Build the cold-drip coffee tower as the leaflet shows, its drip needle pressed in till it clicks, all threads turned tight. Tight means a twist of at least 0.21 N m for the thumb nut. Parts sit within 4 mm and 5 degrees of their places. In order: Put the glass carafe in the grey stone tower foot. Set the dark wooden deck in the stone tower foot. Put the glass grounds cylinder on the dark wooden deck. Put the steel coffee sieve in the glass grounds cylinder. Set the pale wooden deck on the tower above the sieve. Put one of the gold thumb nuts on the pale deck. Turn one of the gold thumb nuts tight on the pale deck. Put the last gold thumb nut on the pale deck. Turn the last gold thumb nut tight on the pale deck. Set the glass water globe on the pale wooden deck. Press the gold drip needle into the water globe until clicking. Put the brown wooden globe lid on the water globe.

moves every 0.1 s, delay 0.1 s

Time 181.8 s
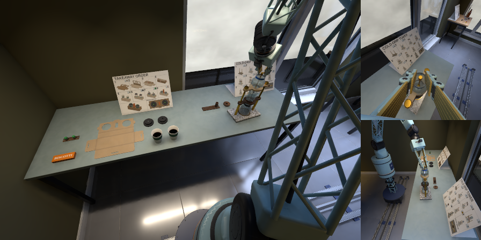C549 R629616453547575546570500428030e571463339

R485479492
R475475504
R470483524499500500505
R470496542499499500500
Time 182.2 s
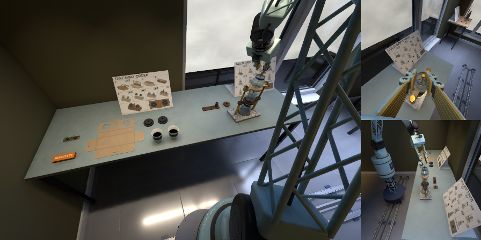C549 R622608453547575547570501428030e567459334

R471505546500499500513
R473521542500498500500
R473537533500497500510
R476548520
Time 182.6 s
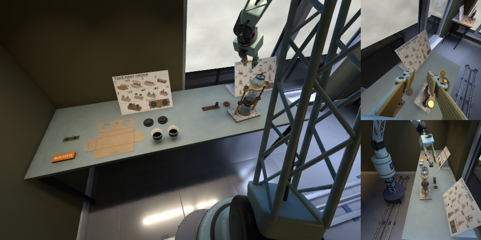C549 R610613470546577545571499429048e562466344

R480553510502497500510
R483557503502496500500
R485557498502496500511
R485558495501497500500
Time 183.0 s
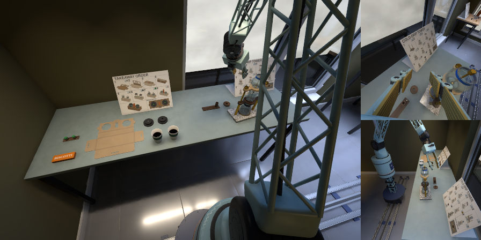C549 R602635474545576547573499432067e559477359

R486558493500497501508
R487557492500497501500
R488558492500497501500
R487558492
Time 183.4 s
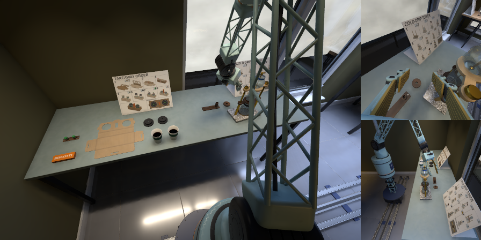C549 R596659471543576549575499434081e557489372

R487557493500498501500
R491551496
R495545500
R501532503
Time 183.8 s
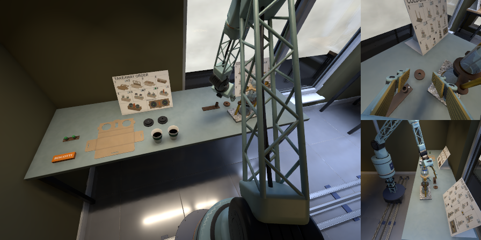C549 R592682469542576550577500436081e555505385

R503520505
R504509504
R502504502
hold
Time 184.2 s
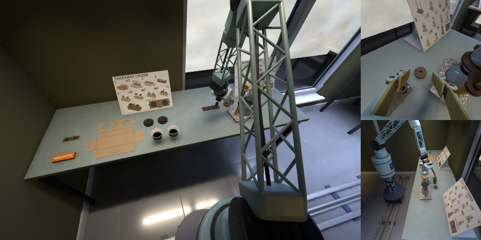C549 R593690470542576550577500436081e556513391

hold
hold
hold
R504508506
R509516511
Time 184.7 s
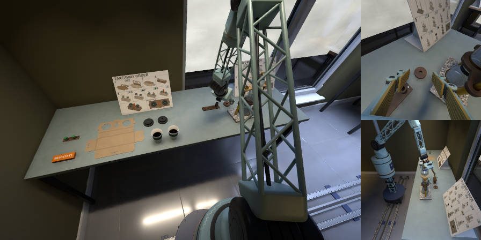C549 R593689471542576550577500436081e556513391

R512522514
R512521513
R510517512
R509515510
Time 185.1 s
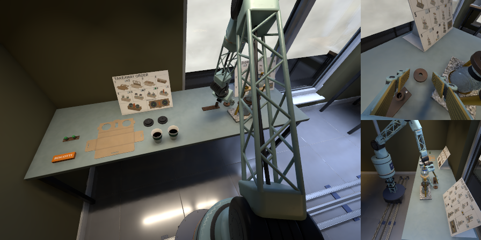C549 R597697476542576550577500436081e559521395

R506511507
R505509506
R503505504
hold
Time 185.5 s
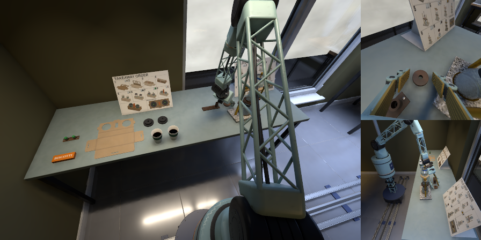C549 R600703479542576550577500436081e562527398

hold
R500500500500499499460
R500500500500500499460
R500500500500500500460
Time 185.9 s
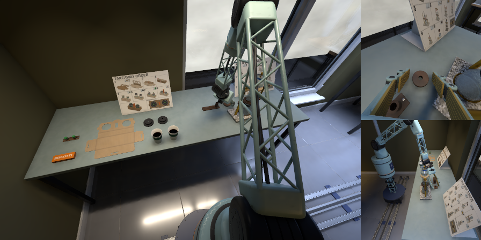C549 R600703480542576550577500436081e562527398

R500500500500500500460
R500500499500500500460
R499501500500500500490
R500500500500500500490
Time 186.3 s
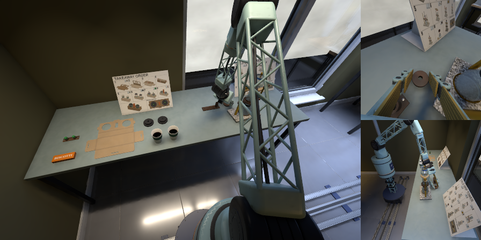C549 R600703480542576550577500436056e562527398

R500500500500500500490
hold
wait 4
R501487500
R501472499
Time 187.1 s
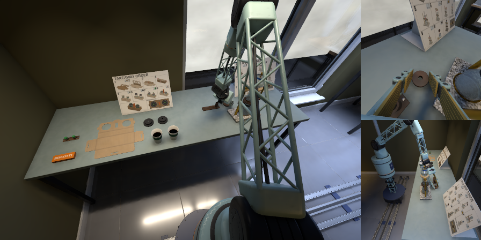C549 R600703479542576550577500436056e562527398

R503457496
R506451495
R508448493499501500500
R508447492499502500500
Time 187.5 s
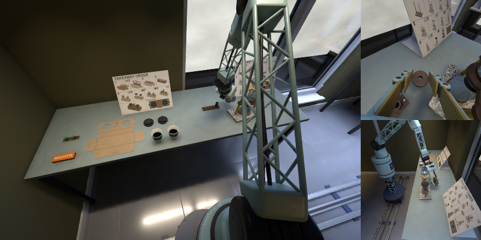C549 R601687478542575551577500437056e562514391

R508447493499502500500
R509447492499503500500
R509446492
R508447493499502500500
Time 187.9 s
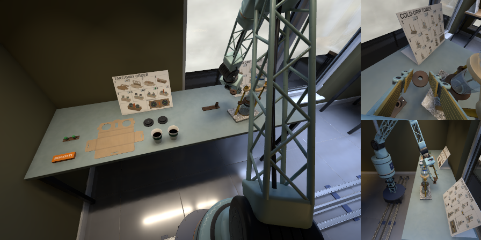C549 R605665475543576550576500435056e563497378

R508447493499503500500
R508447493
R509446492500503499500
R510446492
